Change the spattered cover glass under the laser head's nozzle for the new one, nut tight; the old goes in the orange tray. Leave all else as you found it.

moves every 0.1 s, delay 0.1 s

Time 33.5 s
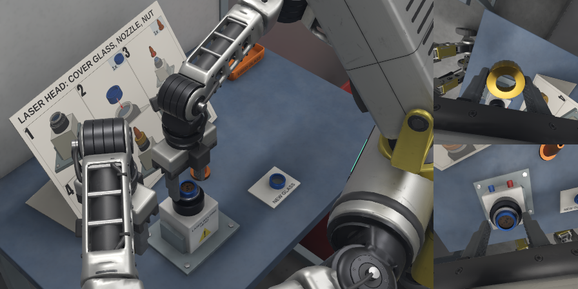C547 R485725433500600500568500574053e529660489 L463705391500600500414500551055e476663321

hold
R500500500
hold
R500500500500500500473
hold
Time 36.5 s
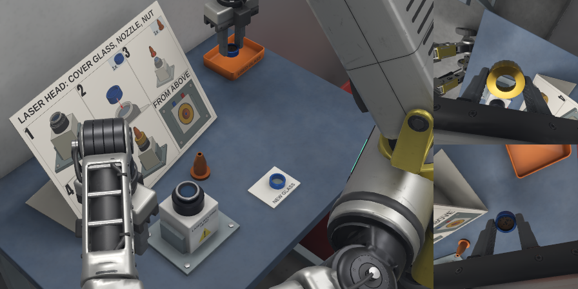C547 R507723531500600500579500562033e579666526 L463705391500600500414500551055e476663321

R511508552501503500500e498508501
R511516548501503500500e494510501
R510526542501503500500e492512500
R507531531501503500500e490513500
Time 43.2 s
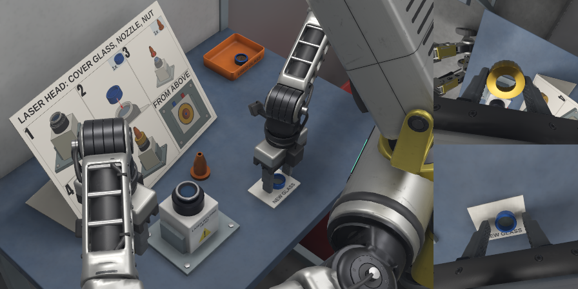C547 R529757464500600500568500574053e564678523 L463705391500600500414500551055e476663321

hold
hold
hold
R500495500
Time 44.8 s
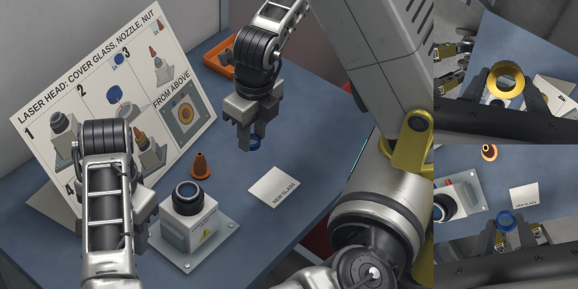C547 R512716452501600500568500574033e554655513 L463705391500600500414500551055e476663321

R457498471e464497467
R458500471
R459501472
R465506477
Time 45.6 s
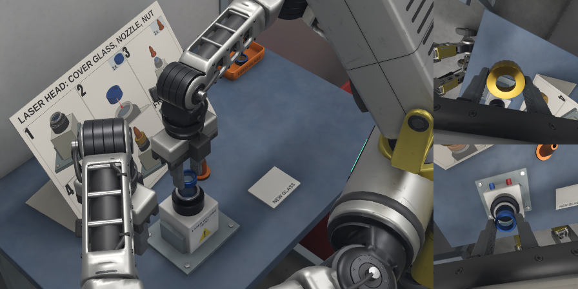C547 R485719433500600500568500574033e530658489 L463705391500600500414500551055e476663321

hold
R500500501
hold
R500502500
R500508500
R501514500
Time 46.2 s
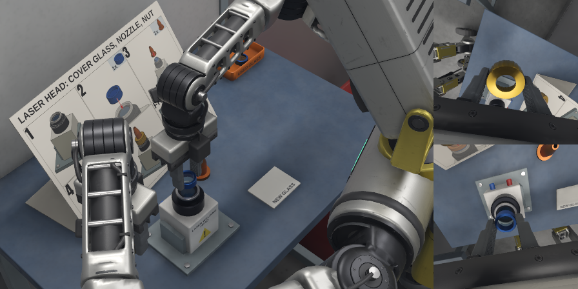C547 R485720433500600500568500574033e530659489 L463705391500600500414500551055e476663321

R501513499
R500509500
R500506500
R500505500
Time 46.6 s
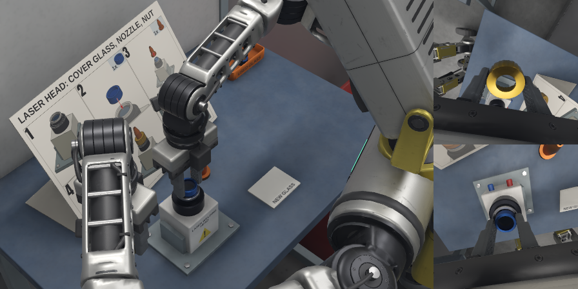C547 R485725433500600500568500574033e529661490 L463705391500600500414500551055e476663321

hold
hold
R500501500500500500520
hold
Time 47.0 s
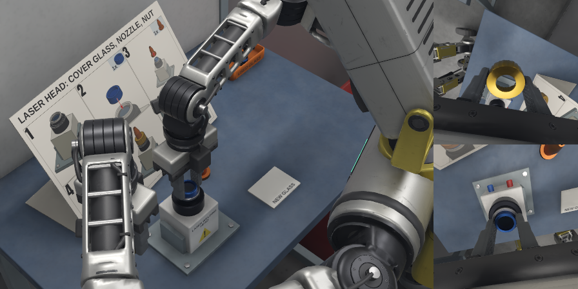C547 R485726433500600500568500574033e529661490 L463705391500600500414500551055e476663321

hold
hold
R500498500
R500488500
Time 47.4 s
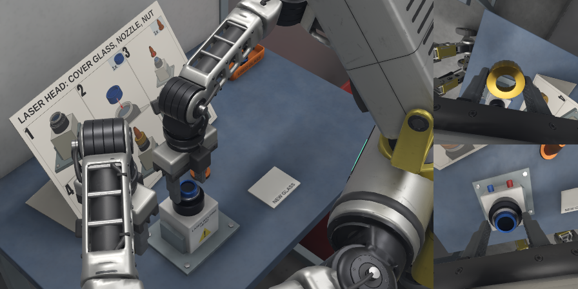C547 R485726433500600500568500574053e529661490 L463705391500600500414500551055e476663321

R501477501
R501474510
R502478521
R504489536e518494522
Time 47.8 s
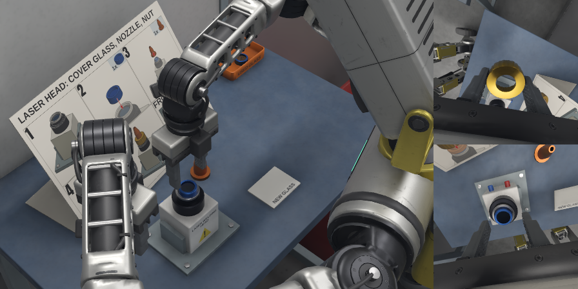C547 R486717436500600500568500574053e531658491 L463705390500600500414500551055e476663321

R506500546e522501529
R506508551e524506531
R506513551
R505521546
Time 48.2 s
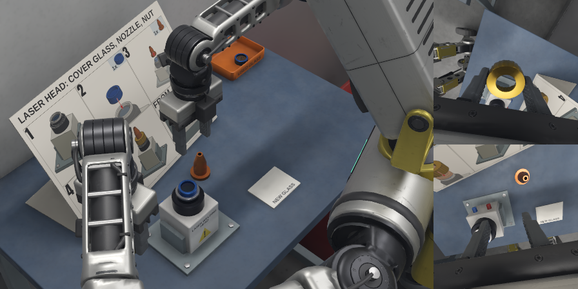C547 R488718459500600500568500574053e543659506 L463705391500600500414500551055e476663321

R504530540
R503540527
R502545514
R501540506
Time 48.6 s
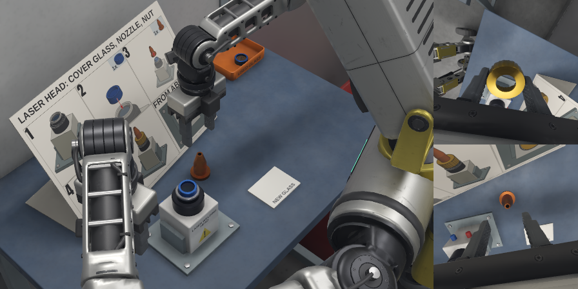C547 R489732471500600500568500574053e548665512 L463705391500600500414500551055e476663321

R500530501
R500516500
hold
hold
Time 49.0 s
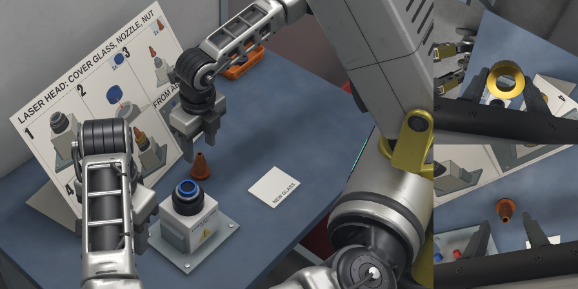C547 R489743472500600500568500574053e547672513 L463705391500600500414500551055e476663321

hold
R500511500e497502498
R500523500
R500527499
R500525500
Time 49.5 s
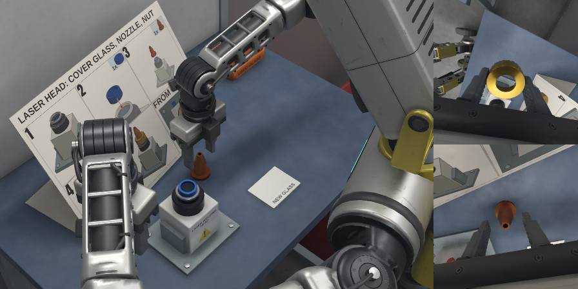C547 R489749472500600500568500574053e546674512 L463705391500600500414500551055e476663321

R501518500
R500511500
R500505500
hold
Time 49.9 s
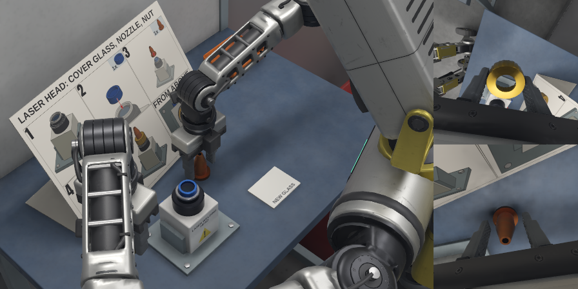C547 R489756472500600500568500574053e545678512 L463705391500600500414500551055e476663321

hold
R500500500500500500464
hold
hold
hold
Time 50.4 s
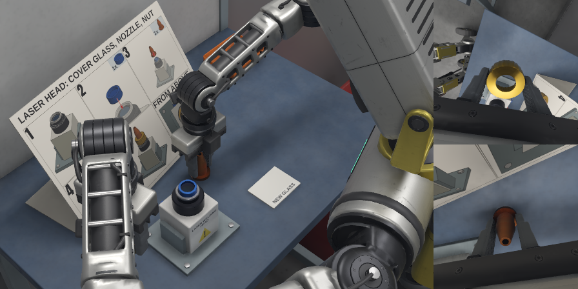C547 R489756472500600500568500574026e545678511 L463705391500600500414500551055e476663321

R500495500
R500485500
R500471500
R500458500
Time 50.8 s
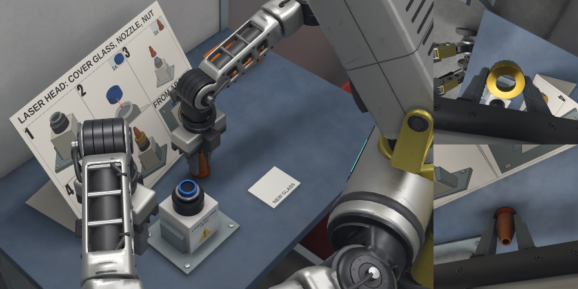C547 R489754472500600500568500574027e545677512 L463705391500600500414500551055e476663321

R500451500
R500448500e505473499
R500447496
R499448491
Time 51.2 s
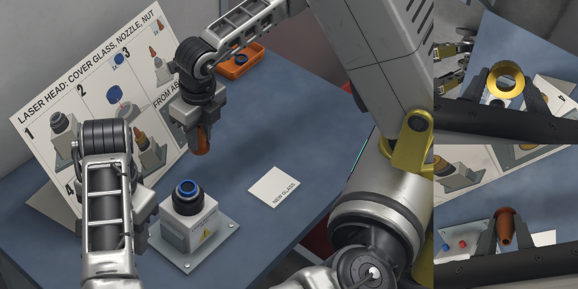C547 R489734472500600500568500574027e548667512 L463705391500600500414500551055e476663321

R497454481
R496461469
R495472459
R495484452e478486472
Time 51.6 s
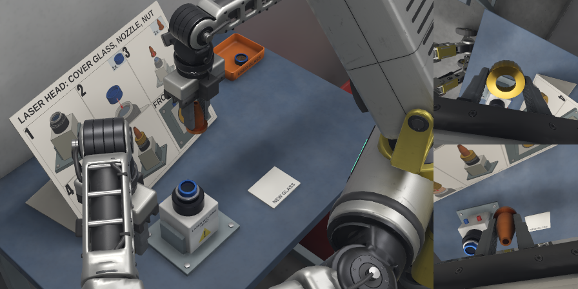C547 R488712461500600500568500574027e543656505 L463705391500600500414500551055e476663321

R494493449e476490469
R494497448e476493467
R495503456
R497510471
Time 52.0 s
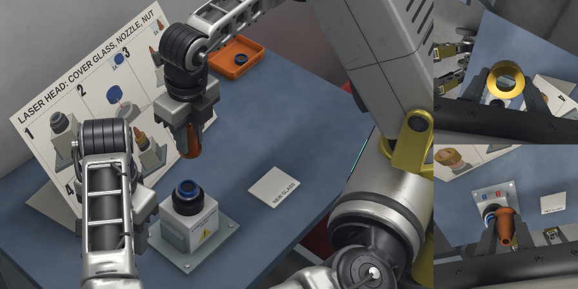C547 R486709441500600500568500574027e535653494 L463705391500600500414500551055e476663321

R498512485
R499506495
hold
hold
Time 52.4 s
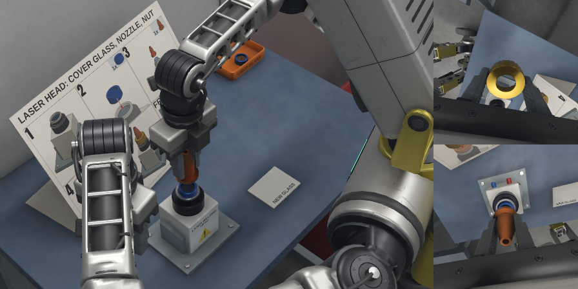C547 R485712433500600500568500574027e531654488 L463705391500600500414500551055e476663321

hold
R501511500
R501521499
R501520499
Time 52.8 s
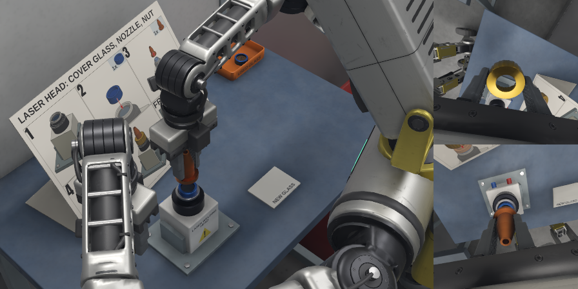C547 R485714433500600500568500574027e531655489 L463705391500600500414500551055e476663321

R500513500
R500508500
R500506500
hold
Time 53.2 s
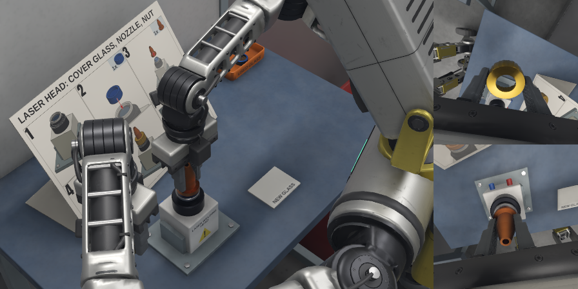C547 R485721433500600500568500574027e530659489 L463705391500600500414500551055e476663321

hold
R500501500500500500526
hold
hold
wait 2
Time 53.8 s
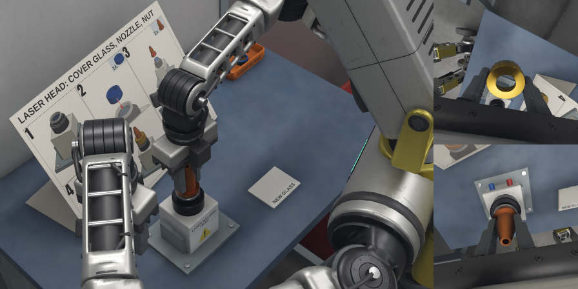C547 R485722433500600500568500574038e530659489 L463705391500600500414500551055e476663321

hold
R500498500
R500488500
R500475500
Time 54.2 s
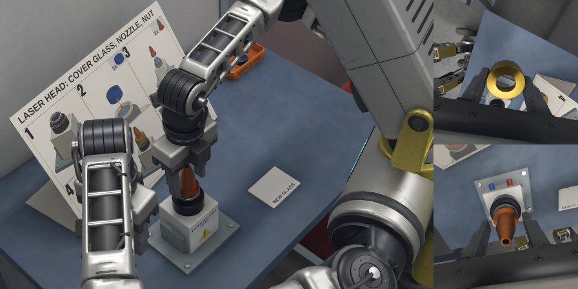C547 R485721433500600500568500574053e530659489 L463705391500600500414500551055e476663321

R501462501
R504456504 L501499502
R512463514e516480510 L506499511
R522476525 L512499522
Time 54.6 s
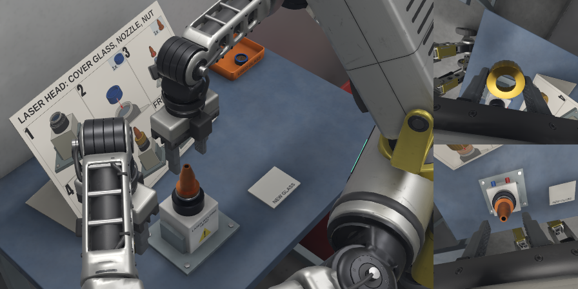C547 R488703435500600500568500574053e534650491 L464705392500600500414500551055e476663322

R530488534 L518499535
R534496539500500500540 L522499544
R535500540500500500540 L525499547
R536500540500500499537 L525499548e494487547
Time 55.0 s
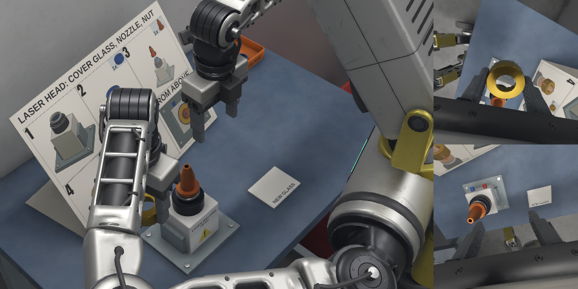C547 R502700452499600500568501574093e549650507 L473705410500600500414500551055e471659339

R536499540 L525500547
R534500538e544506527 L524499545
R528500531 L520499537
R521500523 L514499527
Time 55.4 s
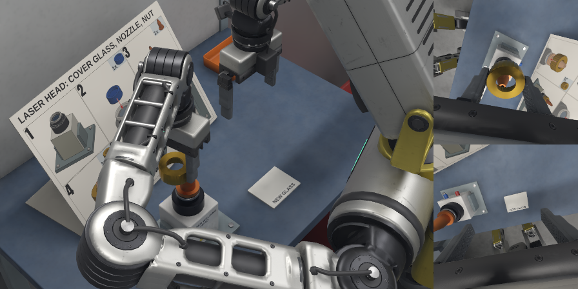C547 R516700468500600499568501574110e567653518 L483705429500600500414500551055e470655359

R511500512 L507500514
hold
hold
hold
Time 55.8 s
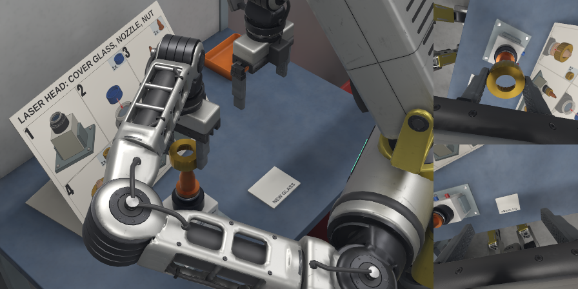C547 R519700471500600500568500574110e571654520 L485705433500600500414500551055e471655363

L500509501
L500519501
R500500500 L500526500
L500528499
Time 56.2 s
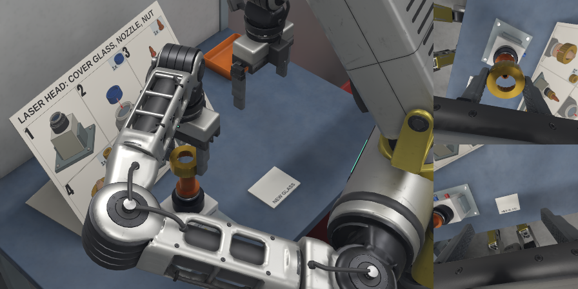C547 R519700471500600500568500574110e571654520 L485711433500600500414500551055e470657363

L501529500
L500527500
L500520500
L500512500
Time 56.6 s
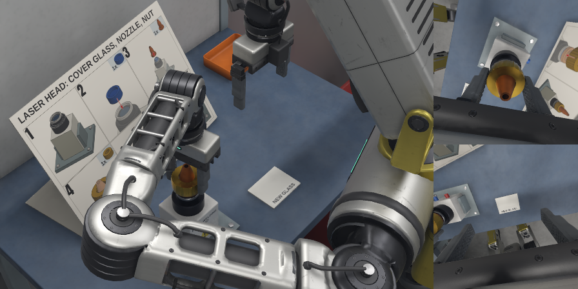C547 R519700471500600500568500574110e571654520 L485723433500600500414500551055e468663363

L500508500
L500506500
hold
L500501500
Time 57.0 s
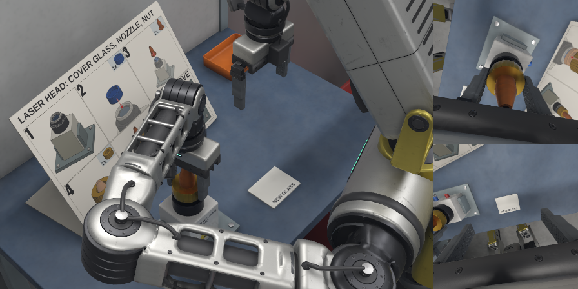C547 R519700471500600500568500574110e571654520 L485726433500600500414500551055e468665363

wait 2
L500501500500523500500e500499499
L500501500500547500500
L500501500500555500500
L500501500500555500500
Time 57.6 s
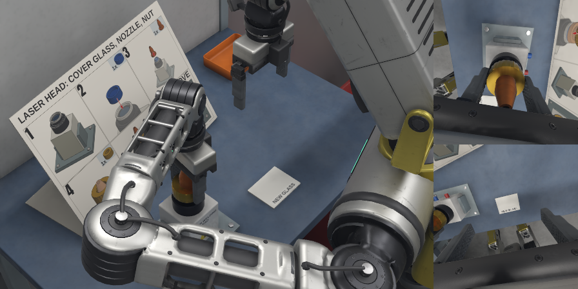C547 R519700471500600500568500574110e571654520 L485726433500600500454500589055e468666363

L500501500500555500500e499504499
L500501500500555500500
L500501500500555500500
L500501500500556500500e499505499
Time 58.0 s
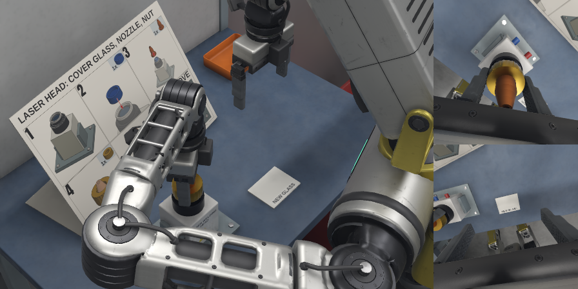C547 R519700471500600500568500574110e571654520 L485726433500600500535500594055e467669363

L499501500500556500500
L499501500500555500500
L499501500500555500500e500502501
L499501500500555500500
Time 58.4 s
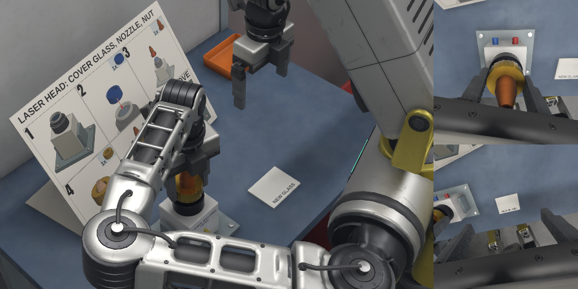C547 R519700471500600500568500574110e571654520 L485726433500600500589500546055e467670363

L499501500500555500500
L499501500500555500500
L499501500500555500500e500503501
L500500500500555500500
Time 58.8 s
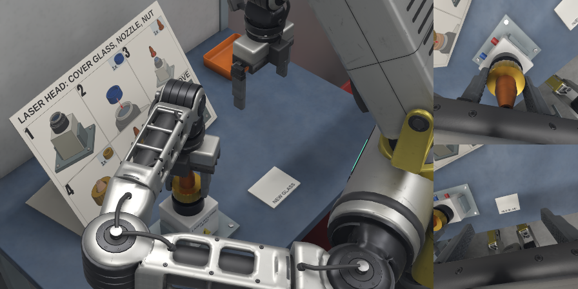C547 R519700471500600500568500574110e571654520 L485726433500600500594500465055e467672363

L500500500500555500500
L500500500500555500500e500502501
L500500500500555500500
L500500500500555500500
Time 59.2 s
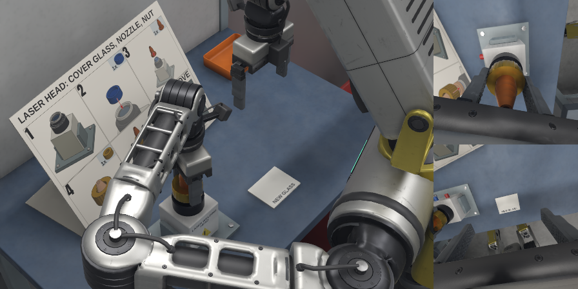C547 R519700471500600500568500574110e571654520 L485726433500600500527500404055e467673363

L500500500500555500500e500502501
L500500500500555500500
L500500500500555500500
L500500500500555500500e500501500
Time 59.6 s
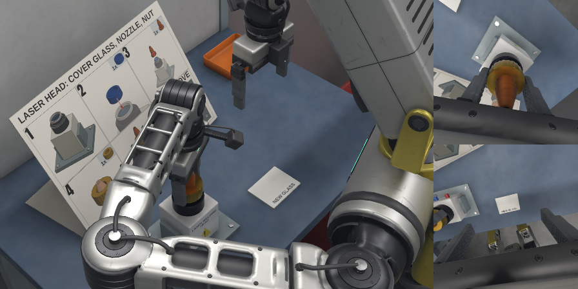C547 R519700471500600500568500574110e571654520 L485726433500600500456500410055e467674363

L500500500500555500500
L500500500500555500500
L500500500500555500500
L500500500500552500500e500500500
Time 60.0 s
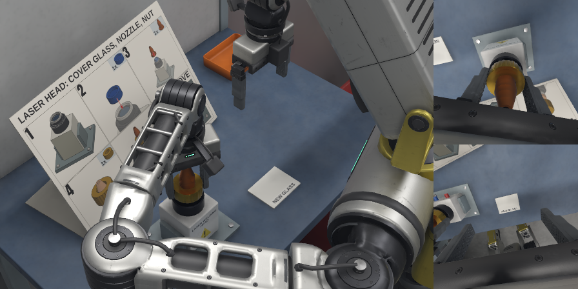C547 R519700471500600500568500574110e571654520 L485726433500600500402500483055e467676364

L500500500500532500500
L500500500500511500500
hold
hold
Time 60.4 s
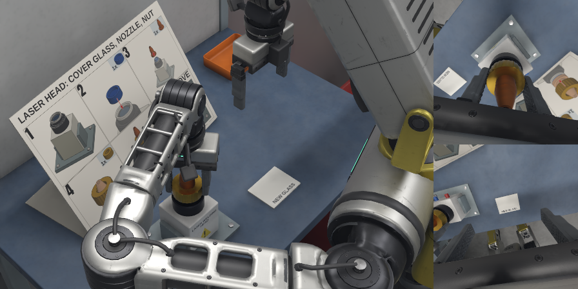C547 R519700471500600500568500574110e571654520 L485726433500600500401500511055e467676364

L500501500500477500515
L500501499500454500500
L500500499500445500500
L500499500500445500500e500496499
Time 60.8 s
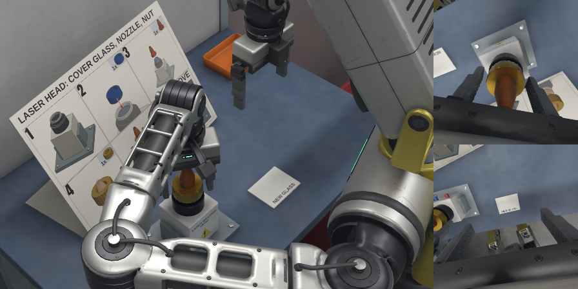C547 R519700471500600500568500574110e571654520 L485727433500600500405500468070e467676363

L500500500500445500500
L500500500500445500500
L500501500500445500500e500497499
L500500500500445500500
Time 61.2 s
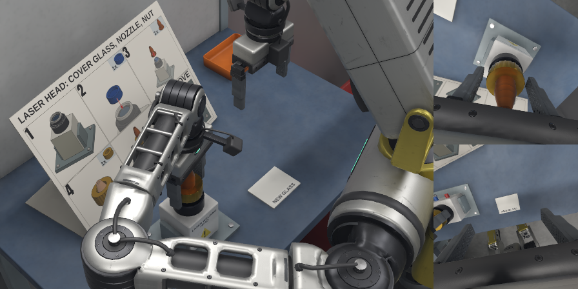C547 R519700471500600500568500574110e571654520 L485727433500600500471500404070e467674363

L500500500500445500500
L500500500500445500500e500496499
L500500500500445500500
L500499500500445500500
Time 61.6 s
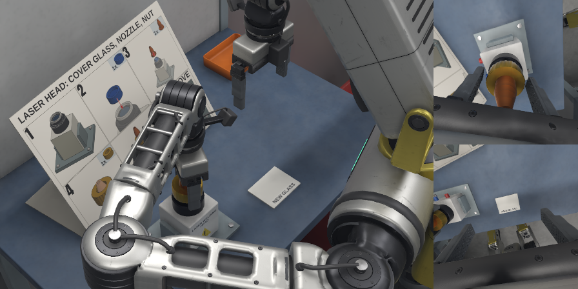C547 R519700471500600500568500574110e571653520 L485727433500600500551500414070e467673363

L500500500500445500500e501495501
L500500500500445500500
L500500501500445499500
L500499501500445499500
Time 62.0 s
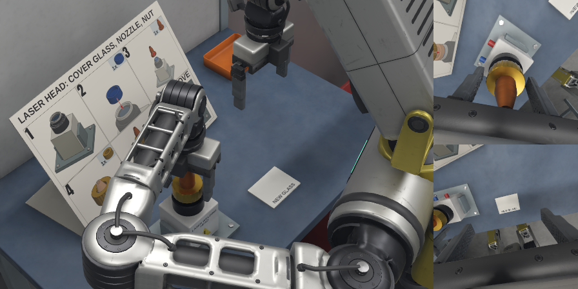C547 R519700471500600500568500574110e571654520 L485727433500600500598500481070e467672363

L500500500500445500500e500496499
L500500500500445500500
L500500499500445500500e501494500
L500501500500445500500
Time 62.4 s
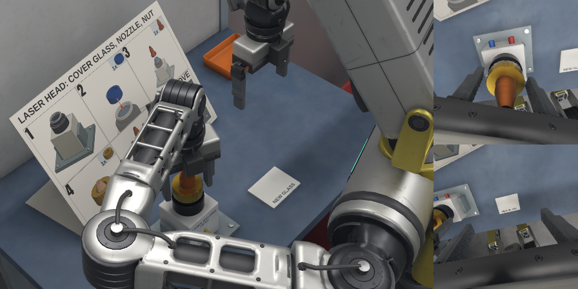C547 R519700471500600500568500574110e571654520 L485727433500600500580500560070e467670363

L500500500500445500500
L500500500500445500500e501494501
L500500500500445500500
L500500500500453500473
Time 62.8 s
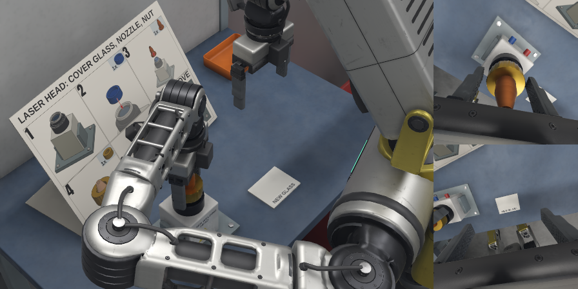C547 R519700471500600500568500574110e571654520 L485727433500600500520500598070e467668363

L500500500500491500500
L500500500500533500500
L500500500500552500500e499503498
L500500500500555500500
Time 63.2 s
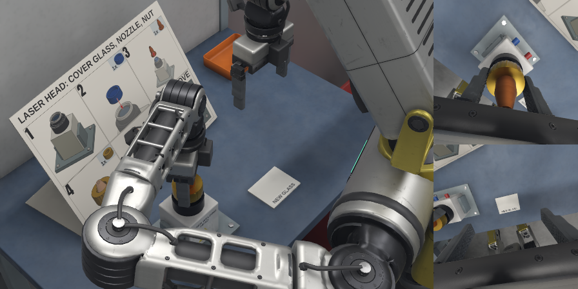C547 R519700471500600500568500574110e571654520 L485727433500600500535500594056e467669363

L500500500500555500500
L500500500500555500500
L500500500500555500500e500501500
L500500500500555500500
